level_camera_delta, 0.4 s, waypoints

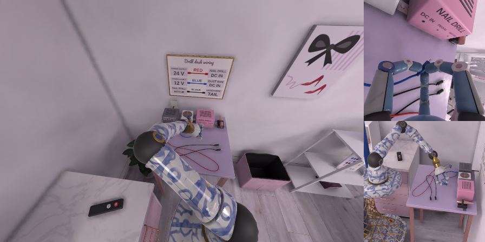R 131 687 555, 51 74 43, 84 -35 -41, 8, tips 0 -13 132, 9 5 131, -11 7 132. Base. Head 4 46. Camera 743, 0 72 70, 100 0 0

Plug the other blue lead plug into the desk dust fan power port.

R459501513506466494492t500506496i501500501m505492494 B500500500
